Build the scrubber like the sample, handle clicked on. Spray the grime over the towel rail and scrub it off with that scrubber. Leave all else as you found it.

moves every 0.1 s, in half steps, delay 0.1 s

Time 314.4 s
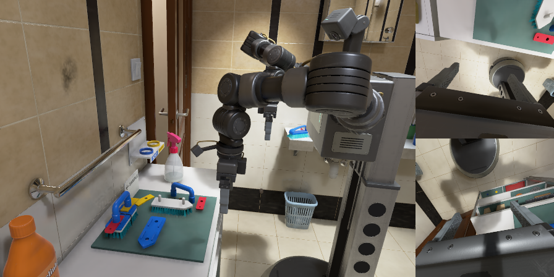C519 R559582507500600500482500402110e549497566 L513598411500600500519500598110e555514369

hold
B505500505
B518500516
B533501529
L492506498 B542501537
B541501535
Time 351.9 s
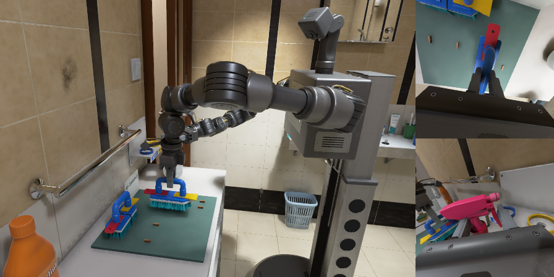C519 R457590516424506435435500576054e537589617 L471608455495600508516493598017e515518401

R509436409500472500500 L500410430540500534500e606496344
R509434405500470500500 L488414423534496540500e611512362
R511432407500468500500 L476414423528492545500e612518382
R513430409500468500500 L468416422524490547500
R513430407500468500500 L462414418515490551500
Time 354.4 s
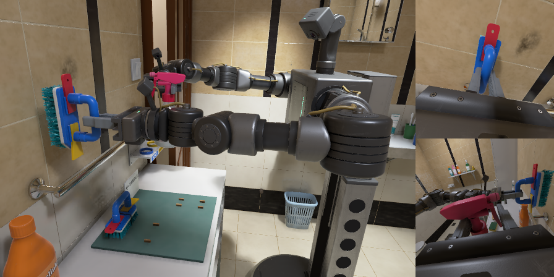C519 R467528432510506401400500490054e516531540 L433539393401500516516499599017e560535355

L502498502
hold
hold
hold
R502498502500500500490
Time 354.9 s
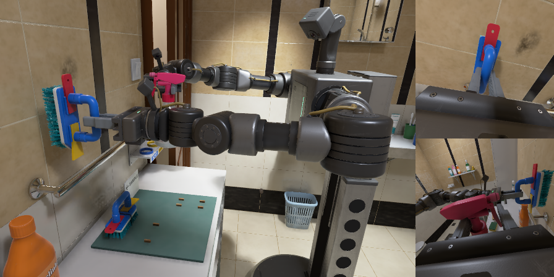C519 R467528432510506401400500490054e516531540 L433539393401500516516499599017e560535355

R502498502500500500490
R500498502500500498490
hold
R502498500500500500494
hold
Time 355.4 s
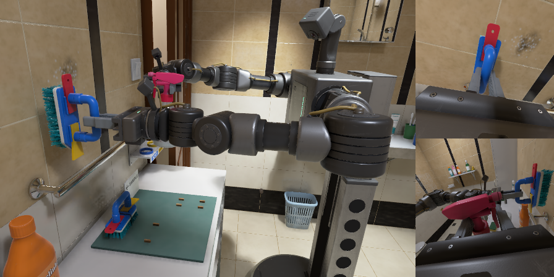C519 R467528432510506401400501490046e516531540 L433539393401500516516499599017e560535355

hold
hold
hold
hold
R502498504
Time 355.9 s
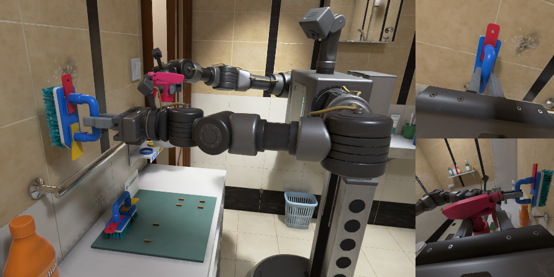C519 R467528432510506401400500490045e516531540 L433539393401500516516499599017e560535355

hold
hold
hold
hold
R499510514500504500500 L503488520
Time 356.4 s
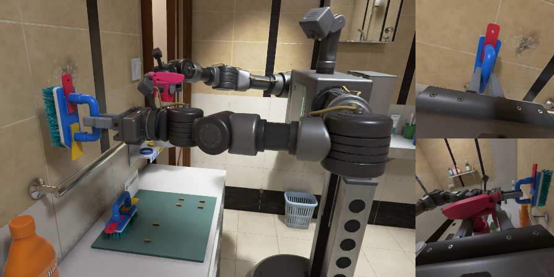C519 R467528432510506401400500490045e516531541 L433539393401500516516499599017e560535355

R498524532500510500500 L502476544
R493538554498516500500 L502462572
R492546571498522500500 L501456592
R490556583500526500500 L503448600e461462524
R491562589500528500500 L505448600
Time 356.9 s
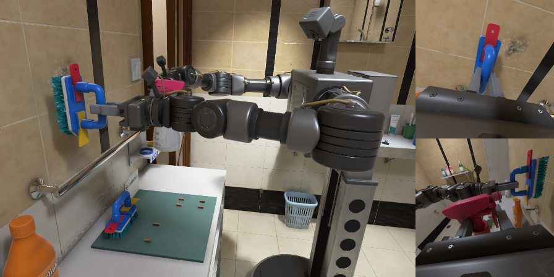C519 R466537443496506400400500504045e511545563 L434532407401500516516499599017e553530358

R491566591500530500500 L505448598
R491568591500530500500 L503452596500500502500
R489568593500530500500 L494458582
R489568593500530500500 L485470561
R489568591500530500500 L474484533e469474530
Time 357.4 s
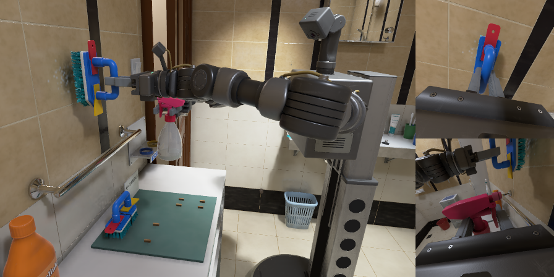C519 R463552464473506404404500527045e513560584 L434521428401499515515500599017e544522366

R491568589500530500500 L469492514e475484523
R491566591500530500500 L478498503e487494513
R491568593500530500500 Le494502504
R489568593498530500500
R489568595498530500500
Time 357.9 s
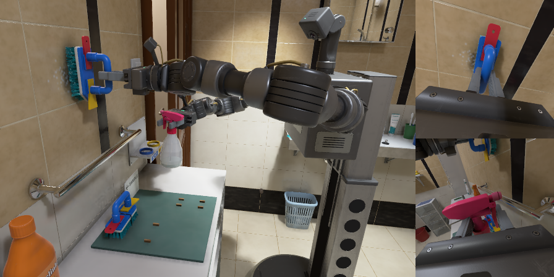C519 R460571490446506416416500554045e525579607 L428519433401499515515500599017e538519371

R491568595500530500500
R491566593500530500500
R492560585500528500500
R492552575500526500500
R495542556500520500500
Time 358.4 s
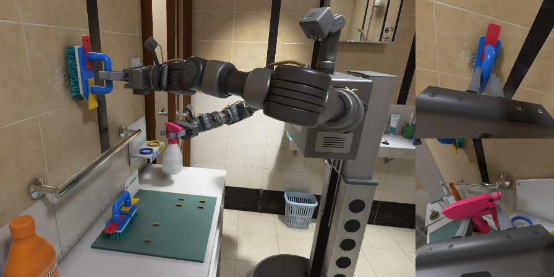C519 R457588513426506433433500574045e538591617 L428519433401499516516500599017e538519370

R496538540500514500500
R499532522500508500500
R499530510
R500528504
R502526500498500500540
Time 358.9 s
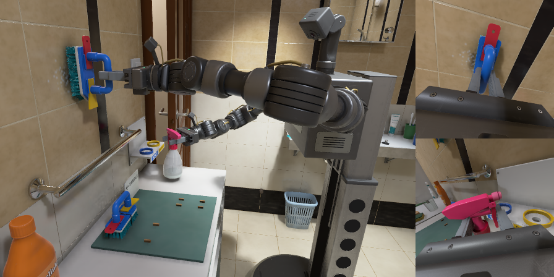C519 R456597521420506440440500580045e543596618 L428519433401500515515500599017e538519370

R502516500498500500540
R500506500500500500540
R502504500502500498540
R500500500500500500530
hold
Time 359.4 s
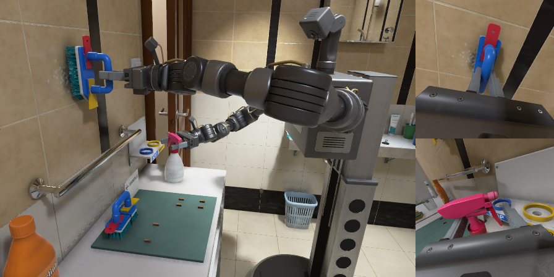C519 R457600521420506440440500580084e544597618 L429519433401499515515500599017e538519370

hold
hold
hold
hold
hold
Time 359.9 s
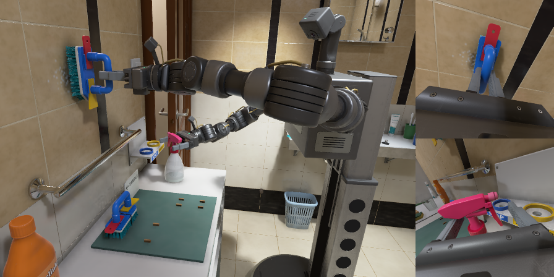C519 R457600521420506440440500580100e544597618 L428519433401499515515500599017e538519370

hold
R500500498
hold
hold
hold
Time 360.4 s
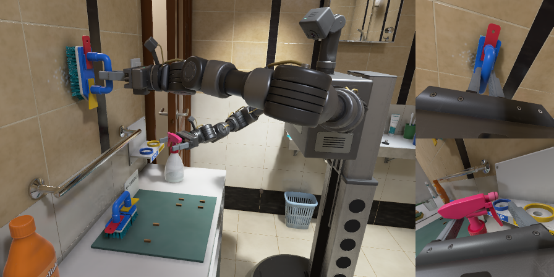C519 R456600520420506440440500580100e544597618 L428519433401499515515500599017e538519370

L500516500
L498550498
L494554496
L492518494
L492462496
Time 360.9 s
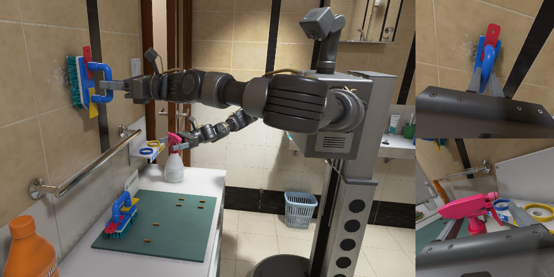C519 R456600520420506440440500580100e544597618 L427527433401499515515500599017e538524370

L496418500
L496408500
L496432498
L496484496
L494538494
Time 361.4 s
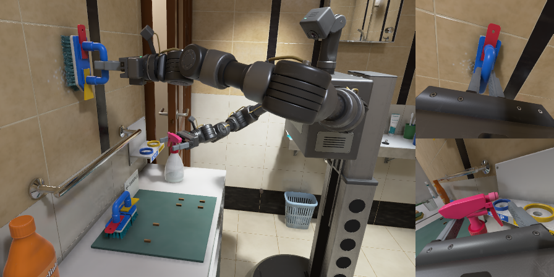C519 R457600521420506440440500580100e544597618 L427511432401499515515500599017e538517372

L492578494
L492594496
L492570496
L492524496
L492470498
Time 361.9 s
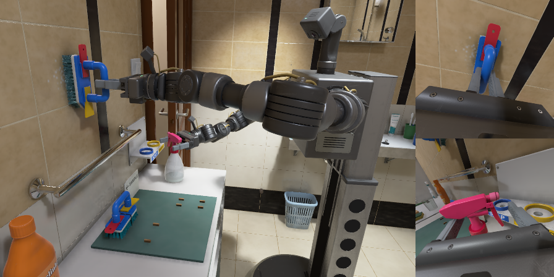C519 R457600520420506440440500580100e544597618 L426526431401499515515499599017e538526369

L492424498
L492412498
L492432498
L492480498
L490538497
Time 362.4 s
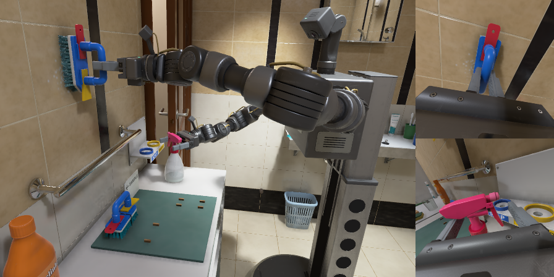C519 R457600521420506440440500580100e544597618 L426511430401499515515500599017e538520371

L490580495
L490598495
L490572495
L490524497
L490470499
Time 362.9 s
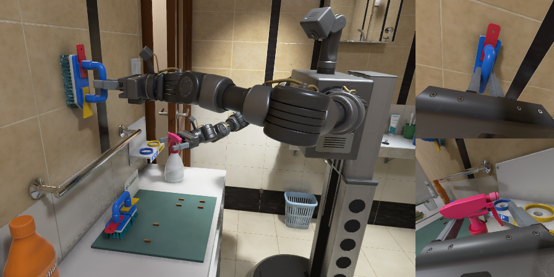C519 R457600520420506440440500580100e544597618 L426525429401499515515499599017e538528369

L490424499
L490412499
L492432496
L490482499
L490538497
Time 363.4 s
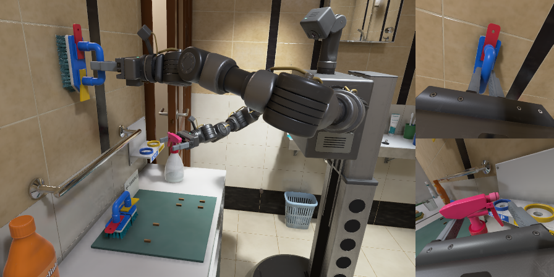C519 R457600520420506440440500580100e544597618 L426511427401499515515500599017e538522370

L490580497
L490598497
L490574497
L490528497
L490470497
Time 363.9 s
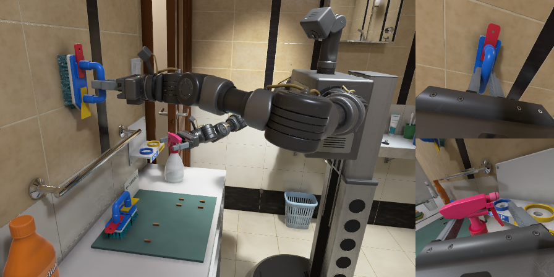C519 R457600520420506440440500580100e544597618 L426525426401499516516499599017e539530368

L490424497
L489424489
L486464471
L483504451
L483524441500498500500
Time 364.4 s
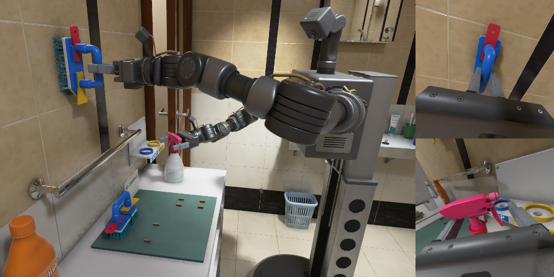C519 R457600521420505440440500580100e544597618 L425514423401499516516500599017e540527367

L481526443
L484524453
L484518469
L487510485
hold
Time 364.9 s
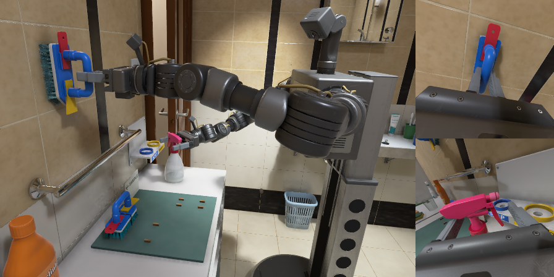C519 R457600521420506440440500580100e544597618 L424518412401499516516500599017e544530364

hold
R513500511 L512508495
R531498526 L536512494500498498500
R554496541 L562526505497500488500
R569492551 L581540516497500478500
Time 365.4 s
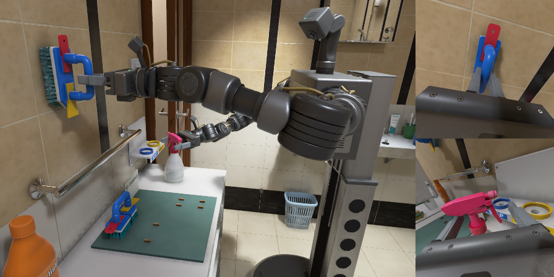C519 R460600524420506440440500580100e548597623 L427520411401501515515500599017e548531361

R573492554 L587560526494500470500e535486482
R567494553 L586576532494502466500e525480489
R552496541 L578586536494502462500
R538498528 L574590536496500460500
R521500515 L570594540494500456500
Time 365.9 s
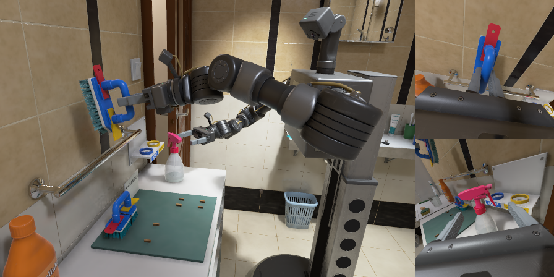C519 R476598535420506440440500580100e559595635 L447535417404525515516500599017e554528358

L564596545494500454500
L557602549494500452500
L549604552493500450500e440468547
L547606554491500448500e435466555
Re494492502 L547604556491500450500e435464561
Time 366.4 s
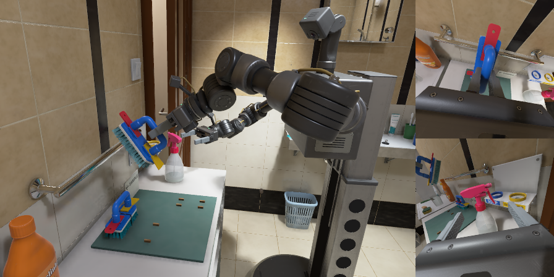C519 R478598537420506440440500580100e562595637 L463563429425565512515499599017e541520368

L547602556493500450500e437470563
L543600556493502450500e437472569
L533602554493502450500e434480580
L519600557493500450500
L503598560493500450500
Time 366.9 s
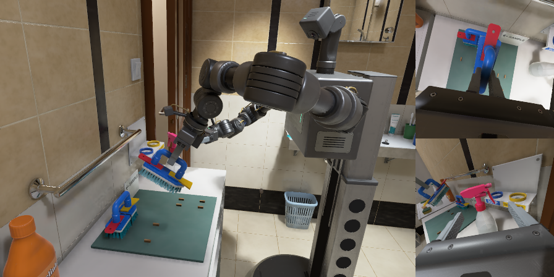C519 R478598537420506440440500580100e561594637 L473587441456589508515499599017e528514382

L489594559492502452500
R500500500 L483582553494502458500
L482570547494500466500
L488556531497500478500
L493544516497500488500e478524547
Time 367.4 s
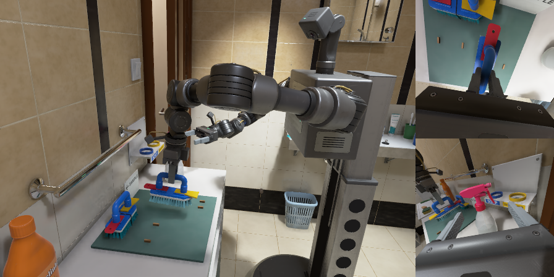C519 R478599537420506440440500580100e561594637 L470611456496600501515499599017e509525411

L498536506e489518523
L500530502e494516508
L500518500
hold
hold
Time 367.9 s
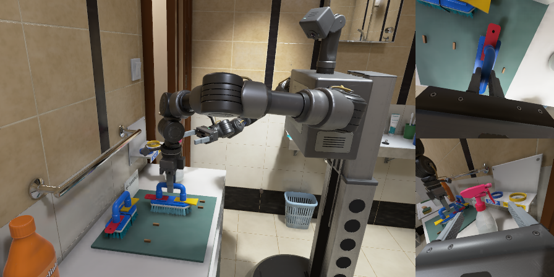C519 R478598537420506440440500580100e561594637 L470619458499600501515500599017e507528414

L502498500500500498500
hold
L500500500
hold
L500500500500500500524
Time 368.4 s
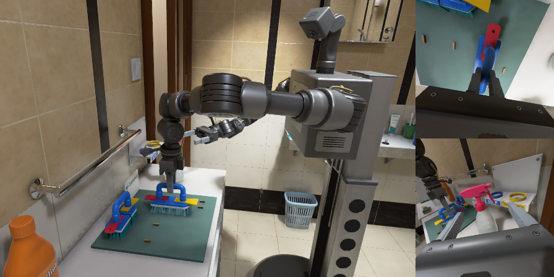C519 R478599537420506440440500580100e561594637 L470619458500600500515500599017e507528414

hold
hold
hold
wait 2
L500488500
L500470500
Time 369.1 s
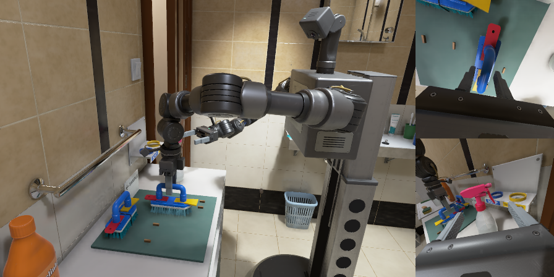C519 R478598537420506440440500580100e561594637 L470619458500600500515500599041e507528414

L506444498e512452493
L520424497e519432487
L532414496e525430481
R502498500 L542416496e529428478
L540430494500500500500e531434478
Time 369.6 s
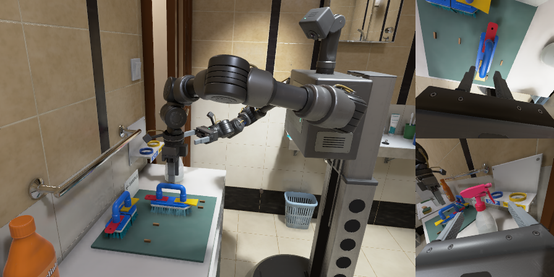C519 R478598537420506440440500580100e561594637 L473604457500600501515499599041e510516412

L532446494e523452485
L518468497e515474489
L508484500
hold
hold
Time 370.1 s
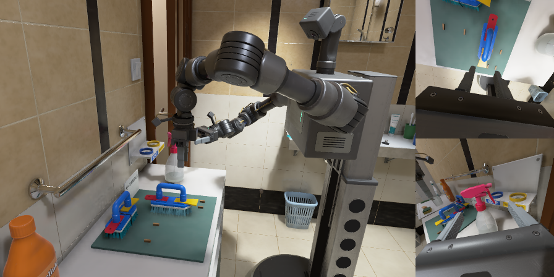C519 R478598537420506440440500580100e561594637 L480592456499600501515499599041e516506408

hold
hold
hold
L498502498
hold
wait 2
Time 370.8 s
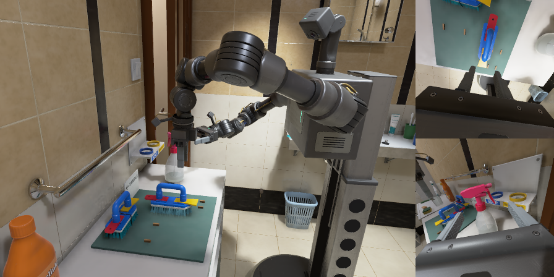C519 R478598537420506440440500580100e561594637 L480593456500600501515500599041e515506408

hold
hold
hold
hold
hold
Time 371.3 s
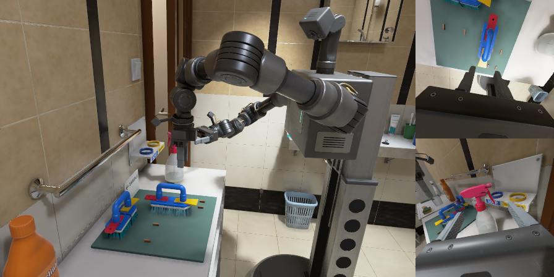C519 R478598537420506440440500580100e561594637 L480593456500600501515500599041e515506408

hold
hold
hold
hold
hold
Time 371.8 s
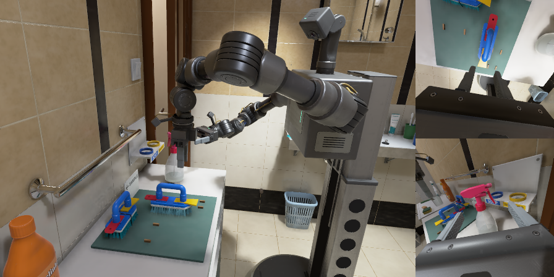C519 R478598537420506440440500580100e561594637 L480593456500600501515500599041e515506408

done
